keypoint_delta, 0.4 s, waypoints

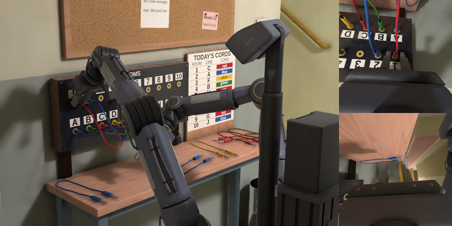R -93 534 1540, -53 64 -55, 72 0 -69, 33. L -303 346 1569, -49 71 50, -72 -1 -70, 26. Base. Camera 630, 0 24 97, 100 0 0

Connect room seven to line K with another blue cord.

R500500500 L560479412515521477512520480 B500500500
